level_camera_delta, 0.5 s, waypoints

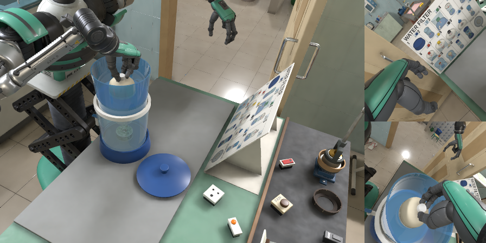R -133 494 728, 1 100 3, 54 -3 84, 13, tips 15 33 124, 24 62 125, 6 59 124, -10 43 56, -22 42 51. L 195 532 1100, 0 100 0, -76 0 65, 66, tips 15 -6 124, 24 -87 125, 6 -87 125, -10 -40 66, -21 -39 60. Base. Camera 800, 6 67 74, 100 -9 0

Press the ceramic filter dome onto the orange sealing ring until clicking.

R500498501500500500487t501516495i498491497m500495498r500500500l500500500 L500500500500500500501t500500500i500500500m500500500l500500500 B500500500
